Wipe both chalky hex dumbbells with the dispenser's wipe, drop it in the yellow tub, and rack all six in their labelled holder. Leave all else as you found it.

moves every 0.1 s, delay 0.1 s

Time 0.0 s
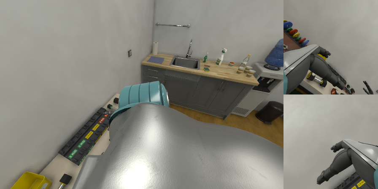C540 R441649357412494453458465584096t515488623i521606624m504606625e514605328 L435651216498495600600496502096t515512623i521394624m504394625e502608137 E414541

hold
E510502
E534507
E568513
E599518
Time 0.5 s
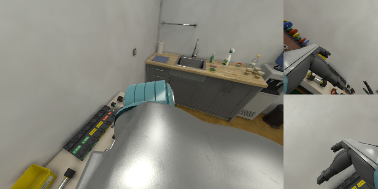C542 R456648364407494464468465588096t515488623i521606624m504606625e526605326 L433650225510495599599496490096t515512623i521394624m504394625e491607138 E421542

E618522
E619522
E603520
E571514
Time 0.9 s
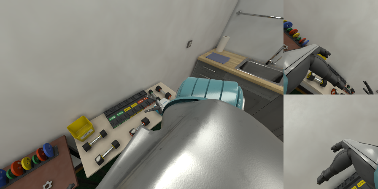C547 R525647370401494513514465593096t515488623i521606624m504606625e568603304 L438648258556495583583496444096t515512623i521394624m504394625e448606155 E449547

hold
hold
hold
hold
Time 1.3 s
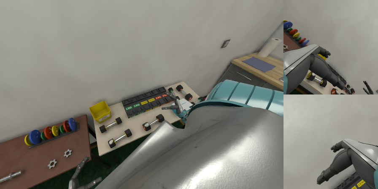C548 R542646366403494525526465590096t515488623i521606624m504606625e576603295 L442648266566495575575496433096t515512623i521394624m504394625e438605162 E457549

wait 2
R501500500500500499500 L499499500500500501500
R508497501501502495500t500506501i500494501m500494500 L493494500499500506500
R516494501502503490500t500511501i500489501m500488500 L485489499497500511500
R522492501502504486500t500511501i500488501m500488500 L478484498496500515500
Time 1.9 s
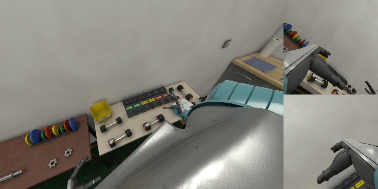C548 R546646366404500528526462589092t515493624i521599625m504601625e581601292 L440646267567502574574500433096t515512623i521394624m504394625e436604160 E457549

R526491501503505484500t500512500i500488500m500488500 L475481498496500518500
R527490501503506483500t500512500i500489500m500488500 L474480498496500520500
R527490502503506482500t500512500i500489500m500488500 L473481499496500520500
R527490502504506482500t500513500i500489500m500488500 L474481499497500520500
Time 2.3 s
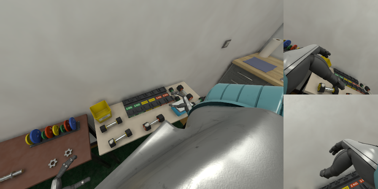C548 R557643367409522535522453585062t515508624i521585626m504586625e594593285 L429639266563524574572516433096t515512623i521394624m504394625e428597155 E457549

R527490502504506483500t500511500i500489500m500488500 L475481499497499520500
R527490501504507483500t500502500i500498500m500499500 L475481498497499520500
R527491501505507483500t501512498i500492499m500496499 L475481498498499520500
R527491501505506483500t500501500i500497500m500497500 L475481499498499520500
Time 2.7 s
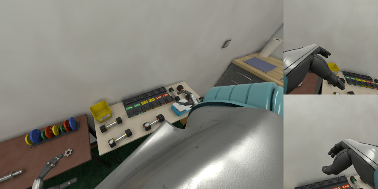C548 R569639368421542545516443580046t515517624i521577626m504578625e601585279 L418632265552544573565534432096t515512623i521394624m504394625e422591151 E457549

R526491502505506483500t500503500 L476482499498499520500
R526491502506506483500t500508499i500493499m500496499 L476482499499500520500
R526492501506506483500t500501500i500500499m500499500 L476482498499500520500
R526492501506507483500t500499500i500501500 L476482499500499520500
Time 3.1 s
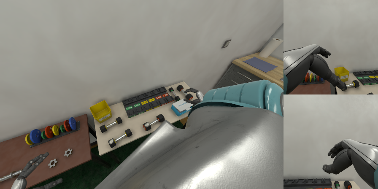C548 R580636369438555555507434575032t516525624i521569625m504573625e605581273 L407625265537559572553550432096t515512623i521394624m504394625e417586148 E457549

R526492501506507484500 L477483499500499520500
R526492501507506484500 L477483499500500520500
R525493502507506484500 L477483498500500520500
R525493502507506484500 L477483498501499520500
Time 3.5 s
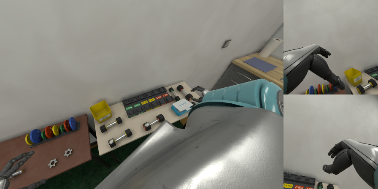C548 R592633370457562566497427568038t515520624i521573625m504573625e605579268 L396618264518567572537563432096t515512623i521394624m504394625e414582147 E457549

R525493501507506484500 L478484498501499520500
R525493501508506484500 L478485499501500520500
R525493501508506484500 L479485499501500520500
R524493502508506484500 L482488499501500517500
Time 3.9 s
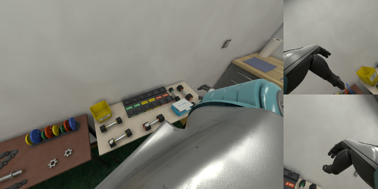C548 R603630371478562575485422560038t515520624i521573625m504573625e604580265 L386611264498568573517572433096t515512623i521394624m504394625e413581147 E457549

R524494502508506484500 L487491499501500512500
R520495502507505487500 L492495500501500506500
R515497501505503491500 L497498500
R508498500503502495500
